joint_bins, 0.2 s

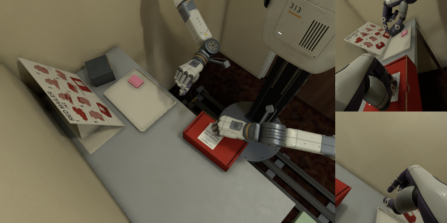R joints 39 72 -100 134 -65 -67 118, 427 -216 966, 75 15 -64, 63 12 77, 4, tips 15 33 124, 15 61 125, 7 44 74, -10 40 66, -21 39 60. L joints 15 28 -42 116 -129 50 157, 419 -25 899, 14 -34 -93, -35 86 -37, 0, tips 21 -44 80, 18 -46 124, 6 -43 74, -10 -40 66, -23 -39 60. Torso joints 765. Base. Camera 760 143 1725, -27 -39 -88, -74 67 -8

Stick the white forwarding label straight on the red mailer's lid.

128 128 128 128 128 128 128 11 128 128 128 128 128 128 128 128 128 128 128 128 128 128 128 126 127 127 124 128 124 124 0 128 128 128 128 128 128 128 128 128 128 128 128 128 128 128 128 128 128 128
